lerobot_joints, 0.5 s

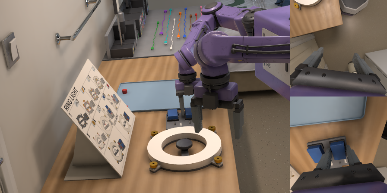R joints 69 85 93 137 -77 -87 5, 351 -265 35, 4 10 -99, -96 29 0, 47. L joints 152 57 40 102 84 110 -138, 472 328 280, 0 0 -100, -72 69 0, 94. Torso joints 654. Base. Camera 855 1316 868, -19 -89 -41, -96 26 -12
{"right_j1.pos": 69.0, "right_j2.pos": 84.6, "right_j3.pos": 93.3, "right_j4.pos": 136.5, "right_j5.pos": -76.8, "right_j6.pos": -87.2, "right_j7.pos": 5.1, "right_grip.pos": 50, "left_j1.pos": 151.6, "left_j2.pos": 57.2, "left_j3.pos": 40.1, "left_j4.pos": 102.1, "left_j5.pos": 83.7, "left_j6.pos": 110.2, "left_j7.pos": -138.3, "left_grip.pos": 100, "t1.pos": 653.7, "forward.pos": 0.0, "left.pos": 0.0, "turn_left.pos": 0.0}

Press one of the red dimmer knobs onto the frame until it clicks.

{"right_j1.pos": 71.6, "right_j2.pos": 85.9, "right_j3.pos": 94.8, "right_j4.pos": 137.8, "right_j5.pos": -72.3, "right_j6.pos": -90.3, "right_j7.pos": 5.8, "right_grip.pos": 50, "left_j1.pos": 151.6, "left_j2.pos": 57.2, "left_j3.pos": 40.1, "left_j4.pos": 102.0, "left_j5.pos": 83.7, "left_j6.pos": 110.2, "left_j7.pos": -138.3, "left_grip.pos": 100, "t1.pos": 653.7, "forward.pos": 0.0, "left.pos": 0.0, "turn_left.pos": 0.0}
